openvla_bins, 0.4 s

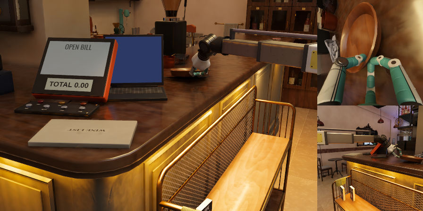R 192 -167 1755, -15 46 87, 14 89 -44, 7, tips 0 -19 146, 6 5 141, -6 6 141. Camera 1583, 0 -95 -30

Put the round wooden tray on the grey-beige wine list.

128 113 123 129 128 128 1 128 128 128 128 128 128 128 128 128
